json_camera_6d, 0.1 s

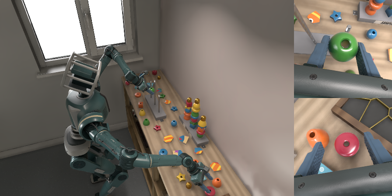R 340 473 1137, 66 71 23, -38 59 -72, 71. L 33 -52 1522, 70 46 55, 19 62 -76, 46. Base. Camera 1166, -3 -78 -63
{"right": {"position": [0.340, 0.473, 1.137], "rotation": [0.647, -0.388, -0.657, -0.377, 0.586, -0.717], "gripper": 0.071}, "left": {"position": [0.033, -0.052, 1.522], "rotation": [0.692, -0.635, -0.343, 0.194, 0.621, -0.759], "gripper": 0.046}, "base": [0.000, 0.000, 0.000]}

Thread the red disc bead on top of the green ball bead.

{"right": {"position": [0.340, 0.473, 1.136], "rotation": [0.646, -0.388, -0.657, -0.377, 0.586, -0.717], "gripper": 0.071}, "left": {"position": [0.039, -0.048, 1.515], "rotation": [0.689, -0.638, -0.345, 0.192, 0.619, -0.762], "gripper": 0.036}, "base": [0.000, 0.000, 0.000]}
